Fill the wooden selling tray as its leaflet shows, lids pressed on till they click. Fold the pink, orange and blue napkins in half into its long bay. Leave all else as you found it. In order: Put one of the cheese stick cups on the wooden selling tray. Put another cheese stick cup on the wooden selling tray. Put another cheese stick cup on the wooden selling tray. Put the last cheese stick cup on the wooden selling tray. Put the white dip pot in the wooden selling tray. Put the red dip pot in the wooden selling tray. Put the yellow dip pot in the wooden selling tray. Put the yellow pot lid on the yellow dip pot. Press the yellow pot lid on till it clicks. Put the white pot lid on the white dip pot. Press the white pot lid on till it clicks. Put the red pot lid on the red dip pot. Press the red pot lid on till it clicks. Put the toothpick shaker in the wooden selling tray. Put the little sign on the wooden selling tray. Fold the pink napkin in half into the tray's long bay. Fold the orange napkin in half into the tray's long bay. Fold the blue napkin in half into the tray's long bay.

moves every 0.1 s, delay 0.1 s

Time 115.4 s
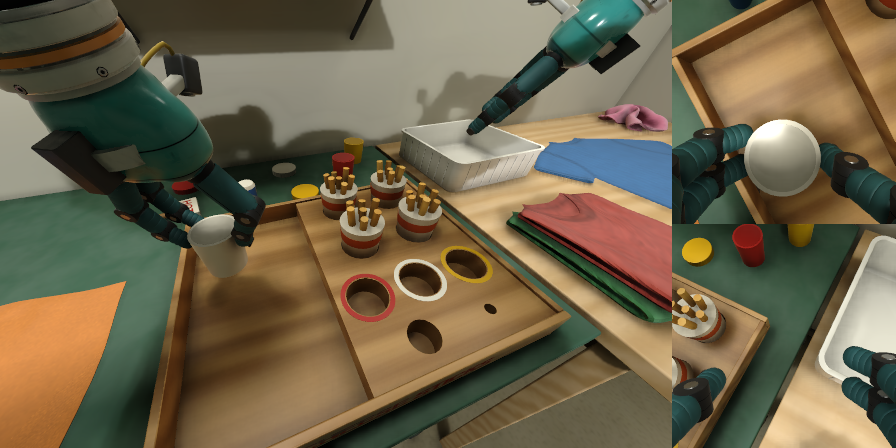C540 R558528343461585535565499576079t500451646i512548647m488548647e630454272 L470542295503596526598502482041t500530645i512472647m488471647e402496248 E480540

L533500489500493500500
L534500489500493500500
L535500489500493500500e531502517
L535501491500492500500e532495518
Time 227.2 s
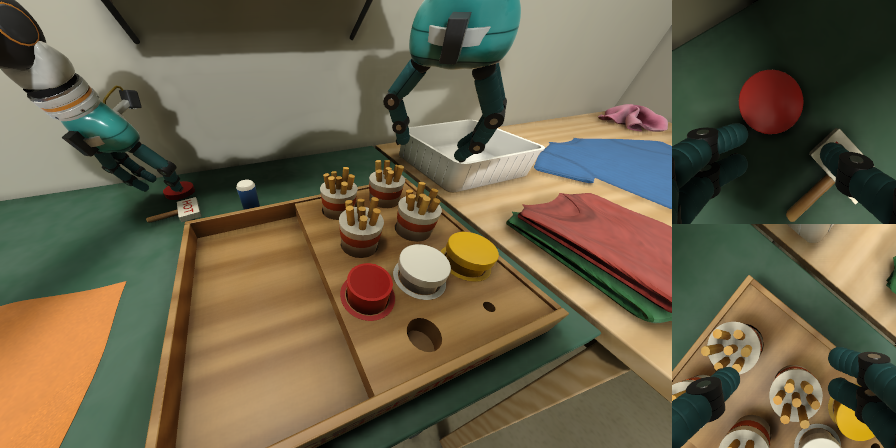C540 R533530328511597523590500456060t500461646i512538647m488538646e598455302 L417558346507595531596502473051t500535646i512466647m488466647e408489255 E480540

R499500518504487498500 Lt500503500i500497500m500497500
R499500518504486498500 L500500501500501500500t500507500i500492500m500492500
R498500517504486499500 Lt500503500i500497500m500496500
R499500515503488499500 L500500501t500507500i500493500m500493500
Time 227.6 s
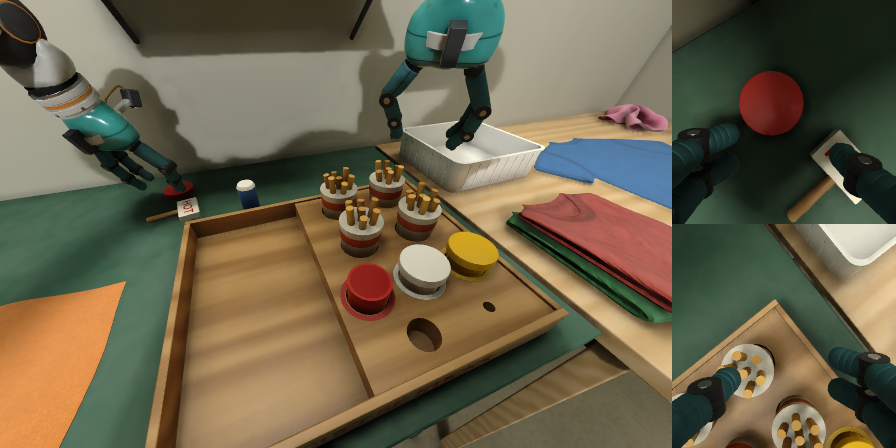C540 R533530336508595530597500475059t500462646i512538647m488538646e598456302 L417558347507595531596501472063t500541646i512460647m488460647e409488256 E480540

R499500513503490499500 L500500501t500504500i500496500m500496500
R498500510502492499500 Lt500505500i500495500m500496500
R499500506501495500500
R499500502501498500500 L500500500
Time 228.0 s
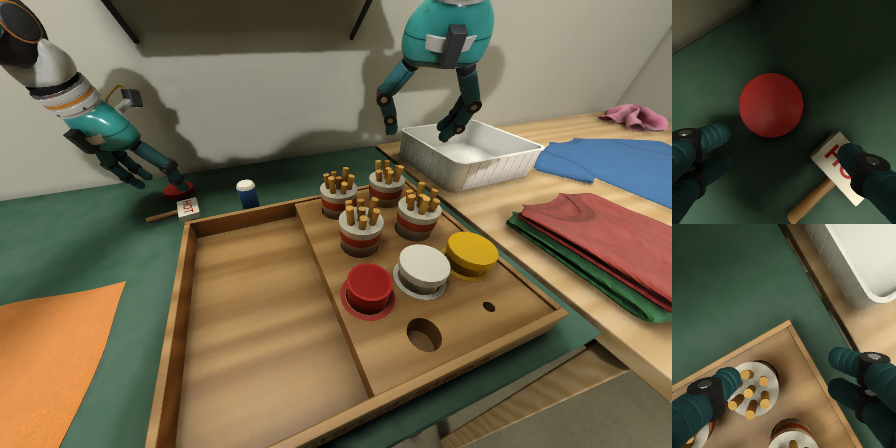C540 R532530342505594534599499490059t500462646i512538647m488538646e598456302 L417558347507595531596501472075t500547646i512455647m488455647e410488256 E480540

hold
R500500500
hold
R500499500 L500499501
R500498500 L500498501
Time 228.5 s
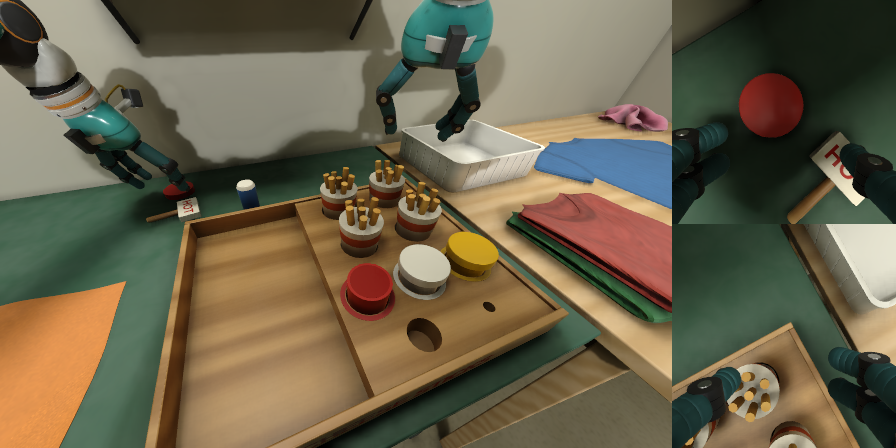C540 R532530342505594534599499490059t500462646i512538647m488538646e598456302 L417558347507595531596501472076t500547646i512454647m488455647e410488256 E480540

R500498500e501499502 L500498500e492502500
Re502502504 Le484505499
R500500500e504506506 Le479508500
Re505508506 L499495502e478507501
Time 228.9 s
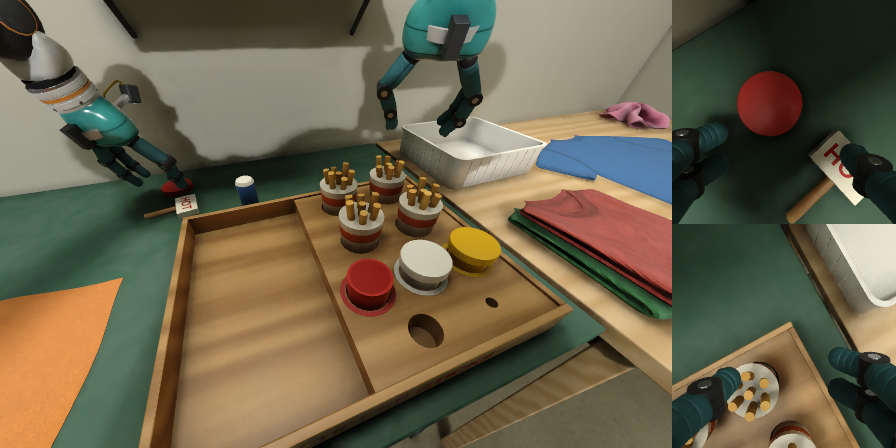C540 R531524338504594534600499492059t500462646i512538647m488538646e598451301 L416552341507595531597501474076t500547646i512454647m488455647e405484251 E480540

R500497500e505510506 Le478510501
Re505512506 L500496500e479512502
Re505514505 Le480513502
Re504515505 Le482513503
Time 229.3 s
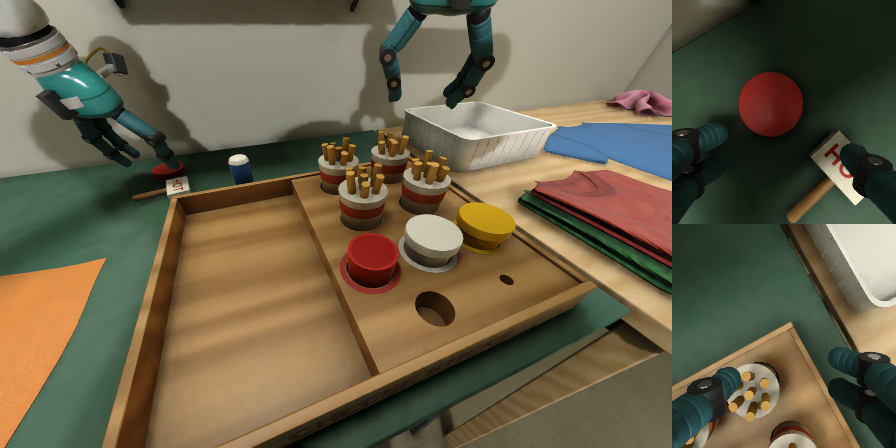C540 R528516345504594534600499491059t500462646i512538647m488538646e597448309 L413544348507595531596501474076t500547646i512454647m488455647e395481258 E480540

Re504517504 L500499500e485515503
R500499500e503517503 Le488515503
Re502515503 L500498500e490513503
R500500500e501515503 L500500500e491513504
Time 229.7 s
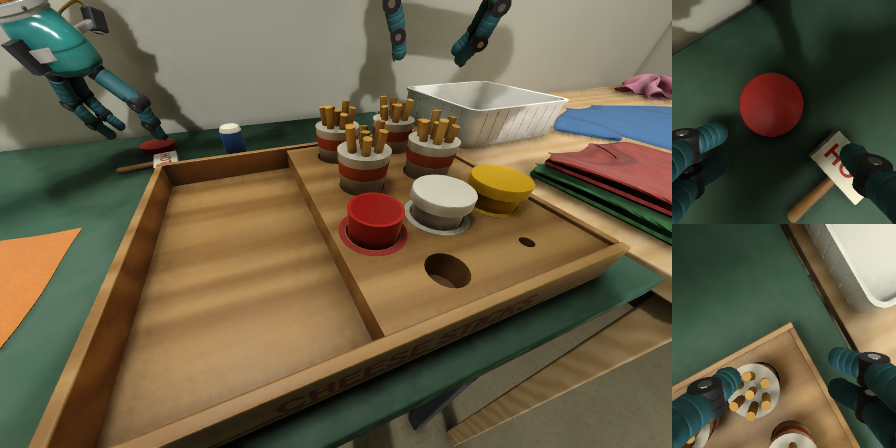C540 R530505343504594535600499491059t500462646i512538647m488538646e601444309 L415533347507595531596502474076t500547646i512454647m488455647e391476258 E480540

R500500500e501517502 Le492514504
Re501518502 Le493516504
R500500500e500516502 L500500499e495513503
Re500513502 Le496510502
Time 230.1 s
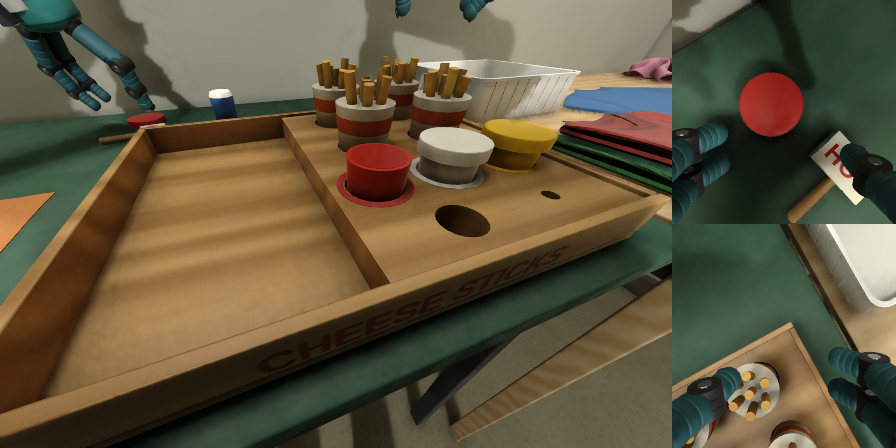C540 R531495345504594535600499492059t500462646i512538647m488538646e602441312 L416523348507595531597502474076t500547646i512454647m488455647e388472260 E480540

Re500510501 Le498508503
R500502500 L500502500499500500500
Re500506501 Le500504502
L500502500
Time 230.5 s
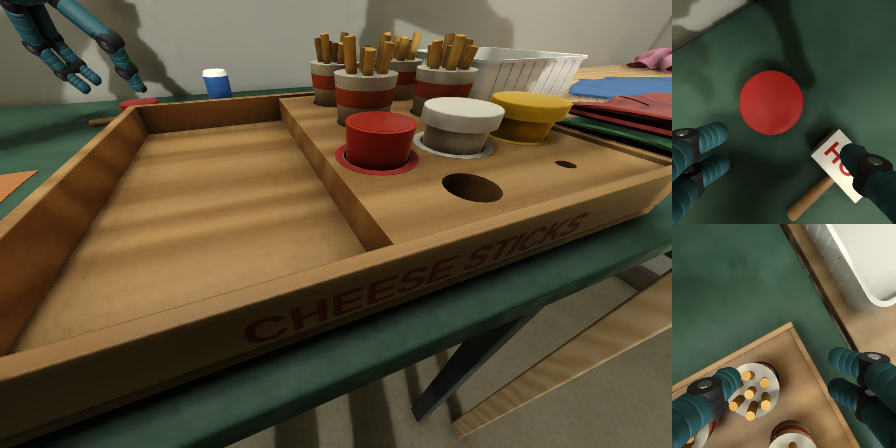C540 R529490344504594535599499490059t500462646i512538647m488538646e600441311 L414517349507595531596501473076t500547646i512454647m488455647e384471263 E480540

L500504499
hold
hold
hold
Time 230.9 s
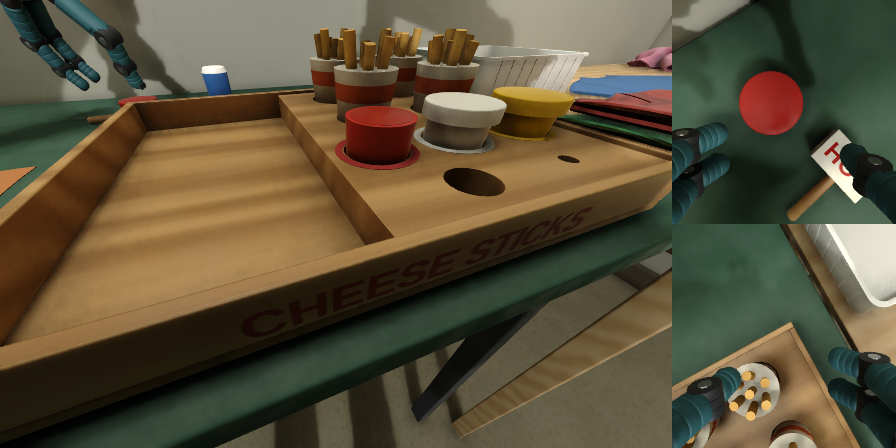C540 R529489344505594535599499490059t500462646i512538647m488538646e600440311 L414517349507595531596501473076t500547646i512454647m488455647e384471263 E480540

hold
L499502502
L499502504499500501500
L499503507497499501500
L500504510496499501500
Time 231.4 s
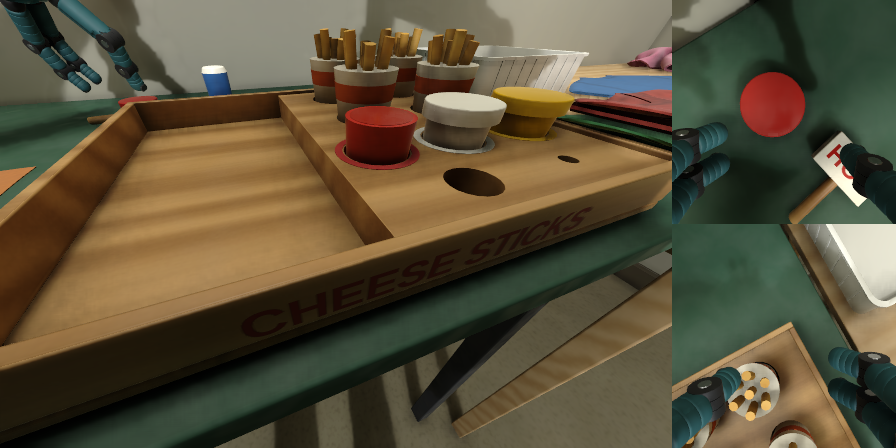C540 R529489344505594535599499490059t500462646i512538647m488538646e600440311 L414518350507595530596502473076t500547646i512454647m488455647e384471263 E480540

L500506512495499502500
L499507512495498502500
L499508512495498502500
L500508511494498502500
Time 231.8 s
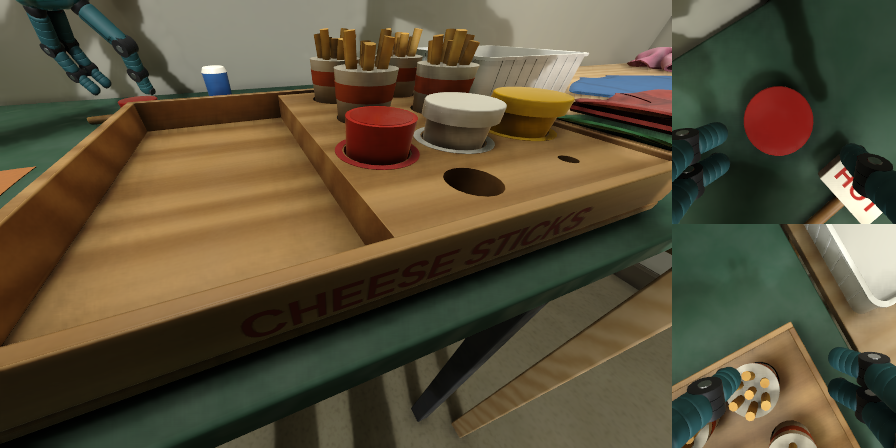C540 R529490344505594534599499490059t500462646i512538647m488538646e600441311 L414520355504597523597502475076t500547646i512454647m488455647e391470270 E480540

L501508510492498503500t500499500i500501500
L501508509490498503500
L501508508490499503500
L501507505492499503500
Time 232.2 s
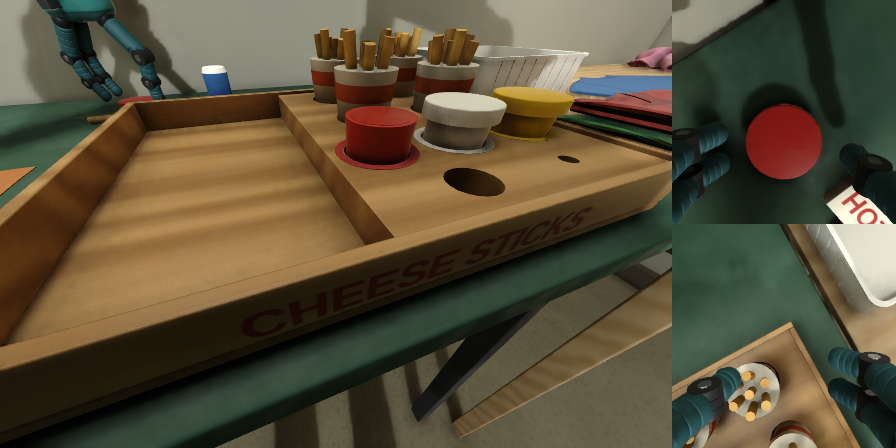C540 R529490344505594534599499490059t500462646i512538647m488538646e600441311 L414524359500599511597502477075t500547646i512454647m488455647e403468278 E480540

L500505501494499502500
L500504500496500502500
hold
hold
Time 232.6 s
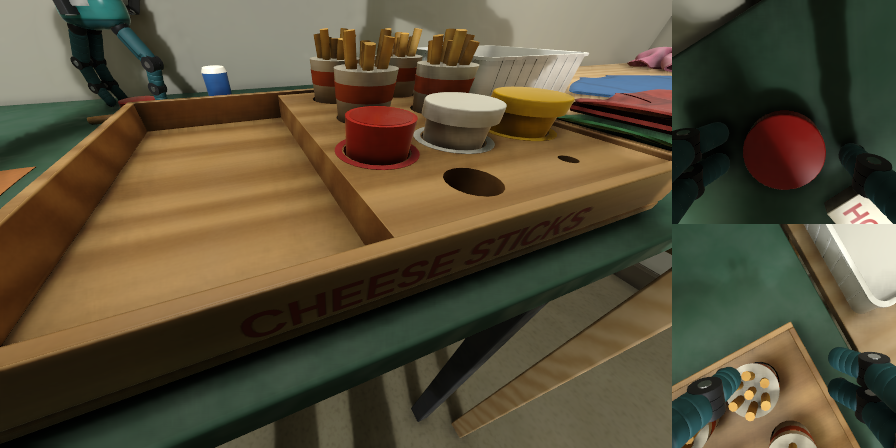C540 R529490344505594535599499490059t500462646i512538647m488538646e599440311 L414526359497600501597503477074t500546646i512455647m488455647e415466284 E480540

hold
Lt500497500i500504500m500504500
hold
Li500504500m500504500
Lt500496500i500505500m500505500
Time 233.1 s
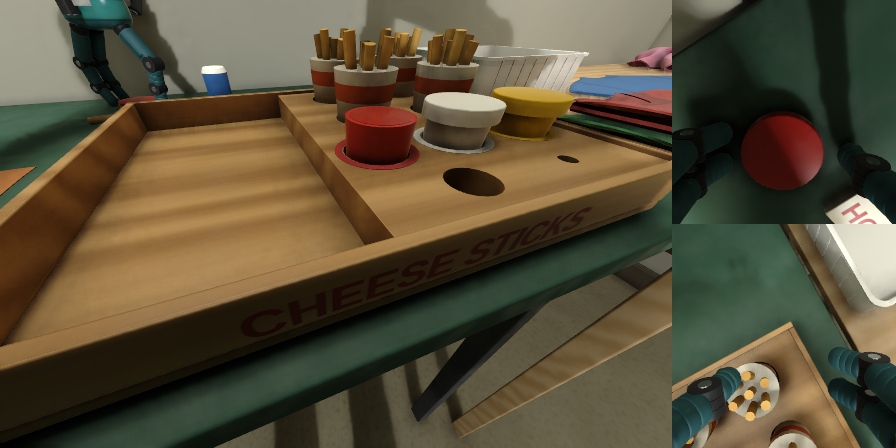C540 R529490344505594534599499490059t500462646i512538647m488538646e600441311 L414526359497600501597503477071t500545646i512458647m488458647e415466284 E480540

Lt500496500i500505500m500505500
Li500505500m500505500
Lt500495500i500505500m500505500
Li500505500m500505500
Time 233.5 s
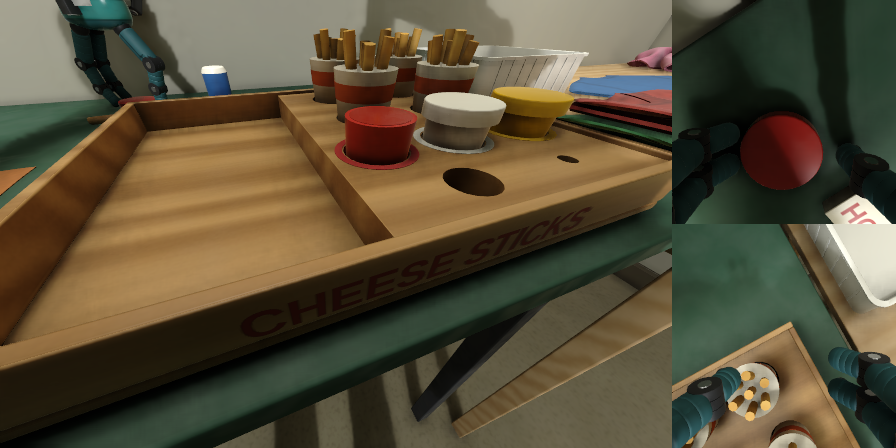C540 R529490344505594534599499490059t500462646i512538647m488538646e599441311 L414526359497600501597503477065t500544646i512463647m488463647e415466284 E480540

Lt500495500i500505500m500505500
Li500506500m500506500
Lt500495500i500506500m500506500
Li500506500m500506500
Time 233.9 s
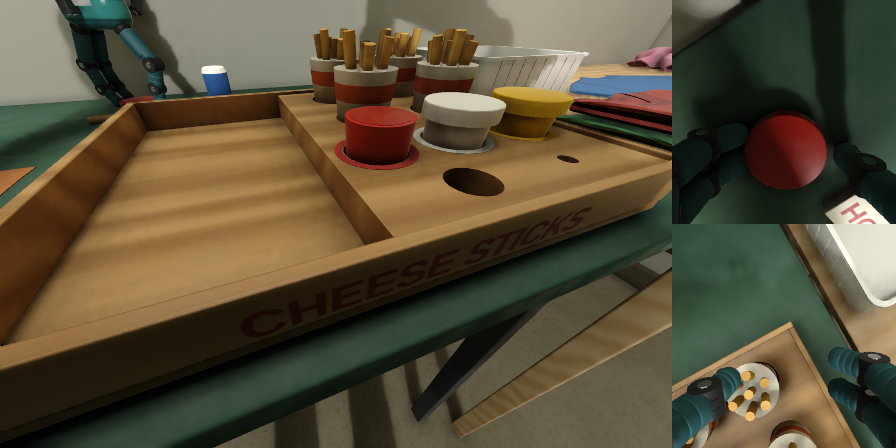C540 R529490344505594534599499490059t500462646i512538647m488538646e600441311 L414526359497600501597503477057t500542646i512468647m488468647e415466284 E480540

Lt500495500i500506500m500506500
Lt500495500i500506500m500506500
Lt500500499i500501499m500506499
Lt500498500i500503499m500503499
L499502500t500494499i500505498m500505498
Lt500491499
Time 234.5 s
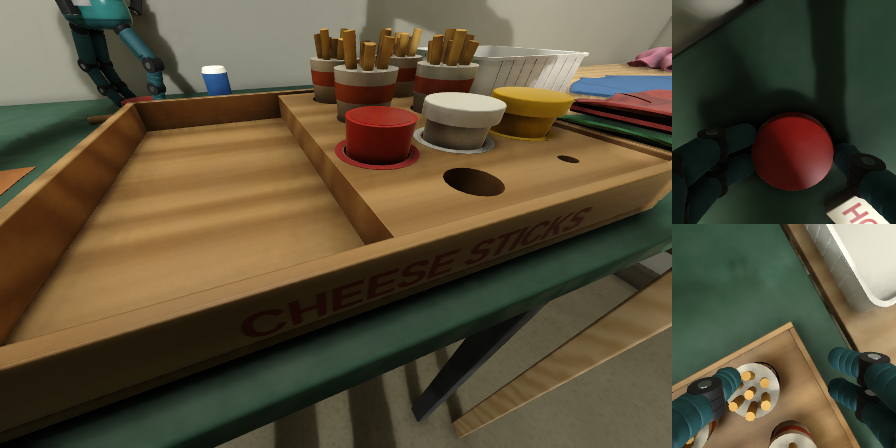C540 R529490344505594534599499490059t500462646i512538647m488538646e600441311 L414526359497600501597503477052t500542645i512474647m488473647e415466284 E480540

Li500505499
Lt500492499m500504499
hold
hold
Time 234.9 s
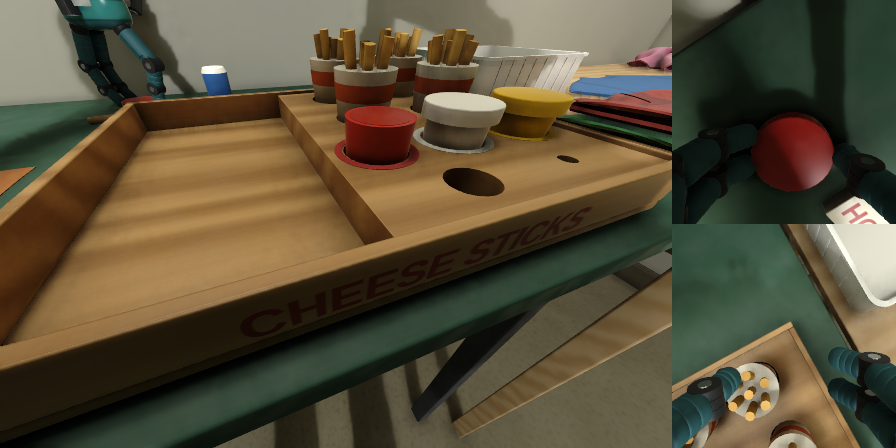C540 R529490344505594534599499490059t500462646i512538647m488538646e599441311 L414526359497600501597503477050t500541645i512474646m488473646e415466284 E480540

L499501500
L499500500501500500500
L499499499
L499498498502500500500
L500497498
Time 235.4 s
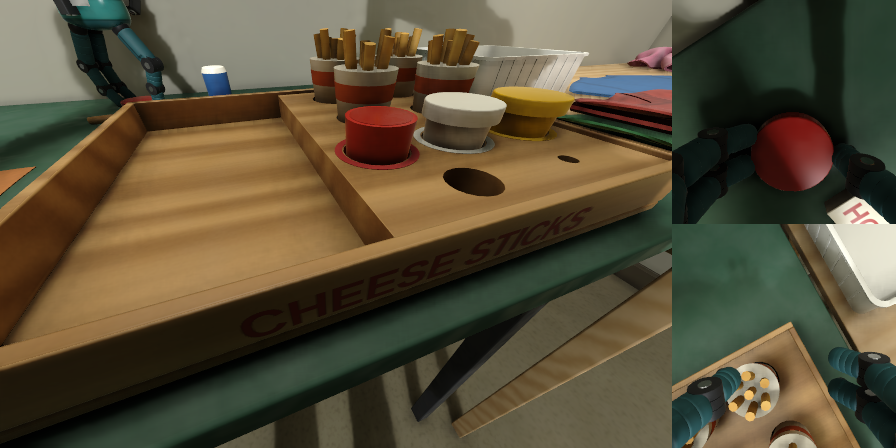C540 R529490344505594534599499490059t500462646i512538647m488538646e599441311 L414526359497600502597503478050t500541645i512474647m488473646e414466284 E480540

L500497498501500499500
L500497499501500499500
L500498499
hold
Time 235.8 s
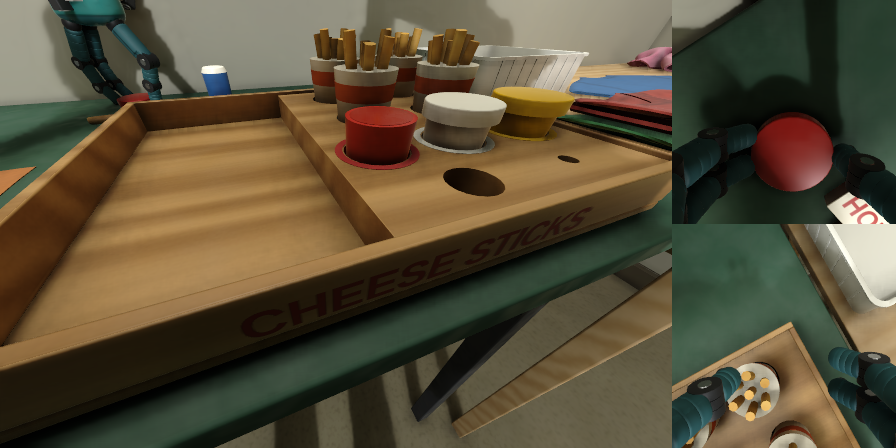C540 R529490344505594534599499490059t500462646i512538647m488538646e600441311 L414524358498600504597503478050t500541645i512474647m488473646e409467282 E480540

hold
hold
L499499497502500500500
L498498494504500499500
